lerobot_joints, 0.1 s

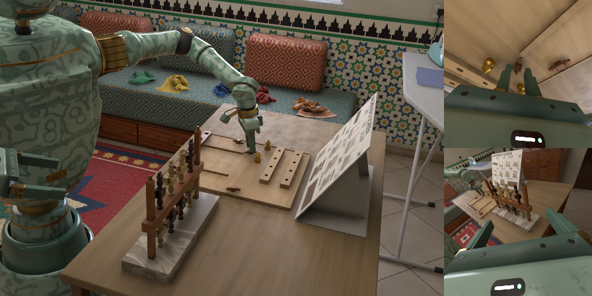R joints 88 76 -82 131 -69 27 -42, 462 -157 263, 36 88 -33, 93 -38 0, 110. L joints 114 101 -125 99 -125 75 -142, 349 598 37, 10 15 -98, -83 56 0, 27. Torso joints 280. Base. Camera 1219 -505 752, -60 66 -46, 72 69 6
{"right_j1.pos": 88.4, "right_j2.pos": 75.7, "right_j3.pos": -81.9, "right_j4.pos": 130.6, "right_j5.pos": -68.7, "right_j6.pos": 26.8, "right_j7.pos": -42.0, "right_grip.pos": 100, "left_j1.pos": 113.9, "left_j2.pos": 101.3, "left_j3.pos": -124.8, "left_j4.pos": 98.5, "left_j5.pos": -125.4, "left_j6.pos": 74.9, "left_j7.pos": -142.2, "left_grip.pos": 24, "t1.pos": 280.2, "forward.pos": 0.0, "left.pos": 0.0, "turn_left.pos": 0.0}

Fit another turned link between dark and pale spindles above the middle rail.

{"right_j1.pos": 88.4, "right_j2.pos": 75.7, "right_j3.pos": -81.9, "right_j4.pos": 130.5, "right_j5.pos": -68.7, "right_j6.pos": 26.8, "right_j7.pos": -42.0, "right_grip.pos": 100, "left_j1.pos": 113.0, "left_j2.pos": 100.1, "left_j3.pos": -126.9, "left_j4.pos": 97.4, "left_j5.pos": -124.0, "left_j6.pos": 71.2, "left_j7.pos": -140.2, "left_grip.pos": 24, "t1.pos": 280.2, "forward.pos": 0.0, "left.pos": -0.1, "turn_left.pos": 0.0}
